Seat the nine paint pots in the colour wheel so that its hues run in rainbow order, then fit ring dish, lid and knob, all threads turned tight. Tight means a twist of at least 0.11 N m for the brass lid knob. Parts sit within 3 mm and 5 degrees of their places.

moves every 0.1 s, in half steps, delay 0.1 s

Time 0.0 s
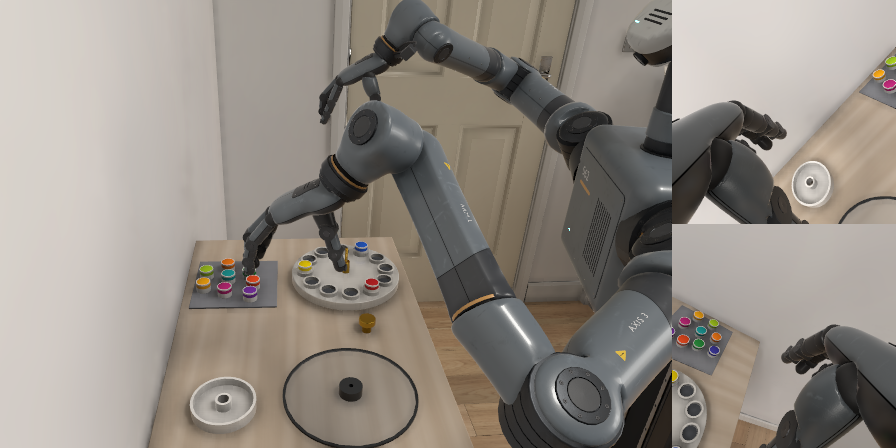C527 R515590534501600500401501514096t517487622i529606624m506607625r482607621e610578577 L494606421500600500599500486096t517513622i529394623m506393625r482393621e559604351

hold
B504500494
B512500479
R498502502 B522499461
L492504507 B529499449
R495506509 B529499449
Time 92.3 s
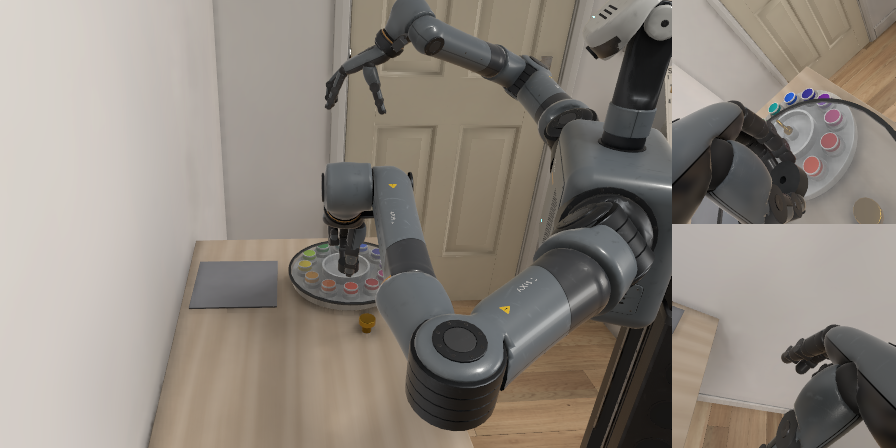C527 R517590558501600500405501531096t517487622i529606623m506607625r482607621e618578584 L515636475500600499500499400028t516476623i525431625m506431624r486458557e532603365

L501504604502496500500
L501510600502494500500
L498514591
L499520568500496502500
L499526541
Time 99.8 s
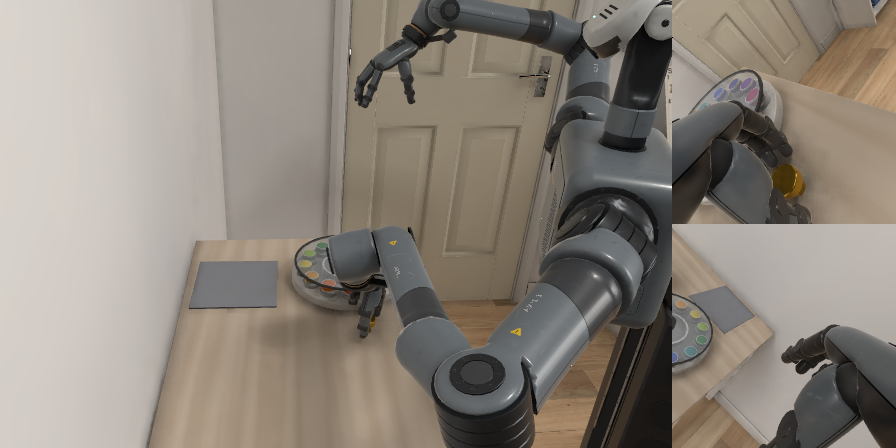C527 R536590572500600500404500471096t517487622i529606623m506607625r482607621e646556572 L525662461500600500472500404051t517487624i527420625m506419625r487460567e542607355

Lt500492500i499509500m500509500
Lt500488500i499512500m500513500
Lt500489500i499514500m500513500
Lt500489499i499508499m500506499
Lt500500499i499506499
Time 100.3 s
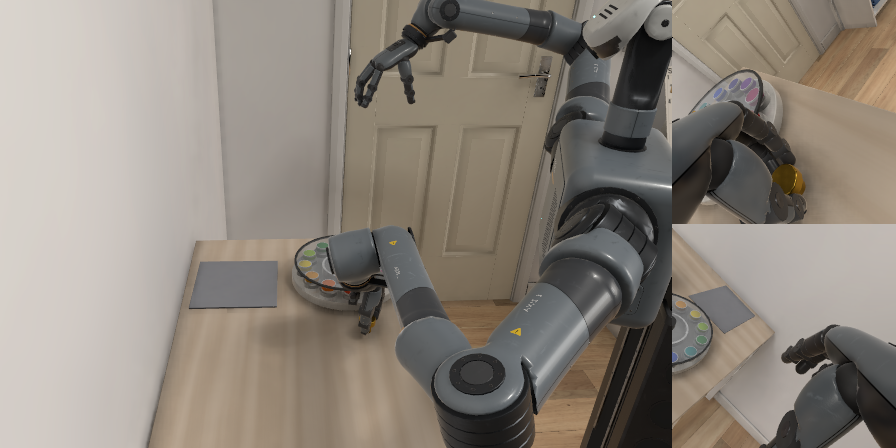C527 R536590572500600500404500471096t517487622i529606623m506607625r482607621e646556572 L525662461500600500472500404027t517476624i525433626m506433625r487460567e542607355

Lt501492498i500505498m500505498r500500499
Lt502484496i499509498m500509497r500500497
L500496500t502482495
L500480500500496500500i499509498r500500497
L500460500500490500500m500508497r500500497
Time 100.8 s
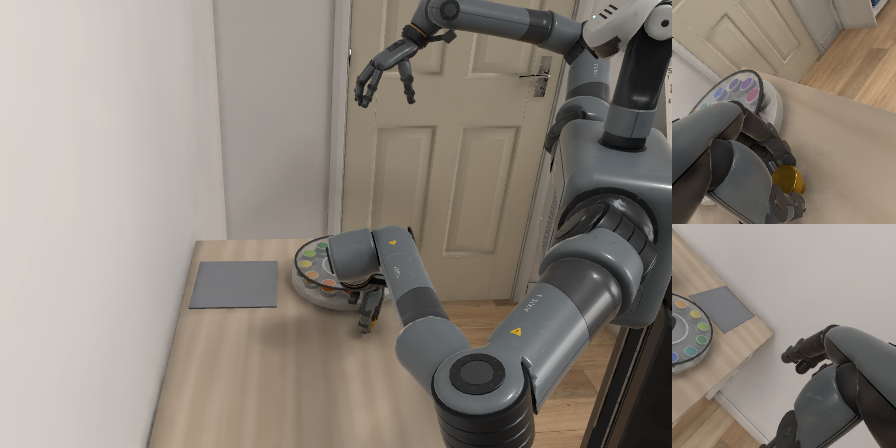C527 R536590572500600500404500471096t517487622i529606623m506607625r482607621e646556572 L524661461500600500473500404024t517475623i525434625m506434624r487460564e542607355

L499448504502472500500t501483496i499510497r500500497
L500448508502458500500t502482496i499511497m500509497r500500497e511484487
L503460514500462500500t502479494i499512496m500510496r500500497e519568504
L499474515500472500500t503477493i499513496m500511496e533660536
L494484510500474500500r500499498e551698572
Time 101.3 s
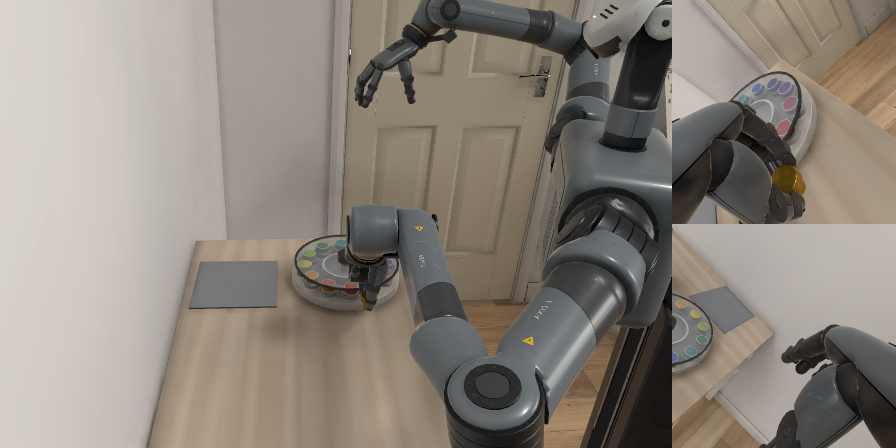C527 R536590572500600500404500471096t517487622i529606623m506607625r482607621e646556572 L525649463500600500499500400024t517475623i525435625m506435624r487460559e545608353

L494486508500474498500r500499498e560684601
L496486509500476498500e557642616
R500500500 L498486511498476498500e546602612
R500500500 L499486513496476501500t503477493r500499499e534570603
L497478530498462500500e508538587
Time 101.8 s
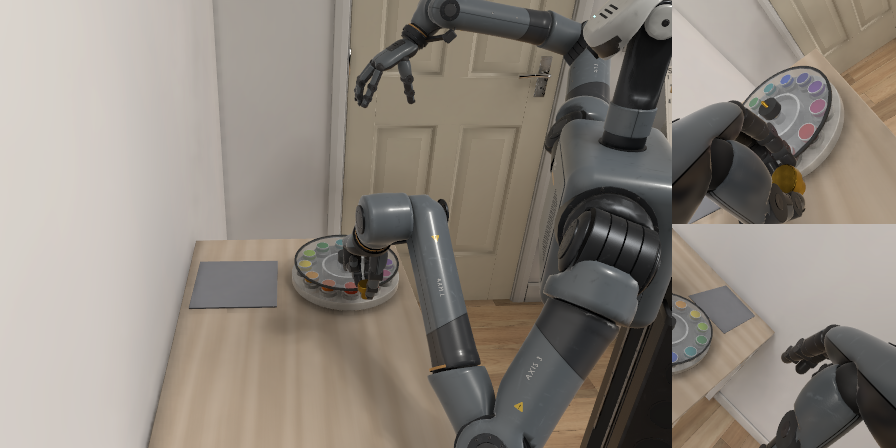C527 R536590572500600500404500471096t517487622i529606623m506607625r482607621e646556572 L523645466500600501523501403023t517474623i525435625m506435624r487459557e559650378

L490468556498436500500e473508580
L485464577498418500500
L496502499500498500500 B500500500
hold
L500500500
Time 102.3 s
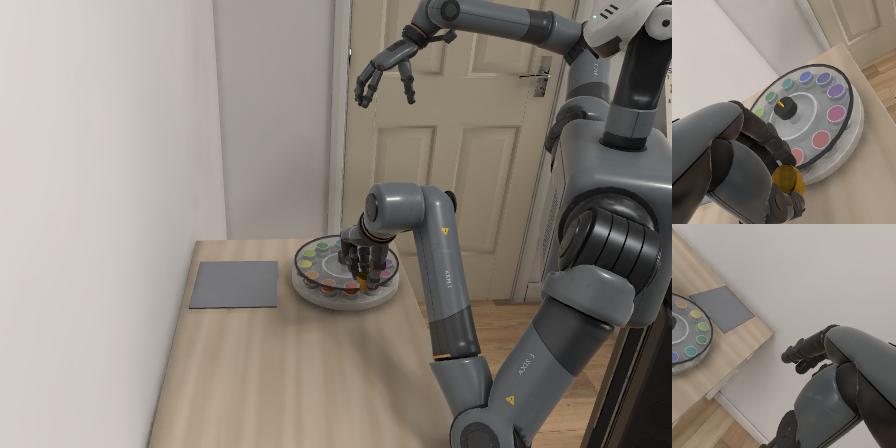C527 R536590572500600500404500471096t517487622i529606623m506607625r482607621e646556572 L522643469500600500537500407023t517474623i525435625m506435624r486458556e560655388

hold
hold
R498496498 L500498500
R498484498e500486500 L500486500e500486502
R498468498e500466500 L498468500e500468502
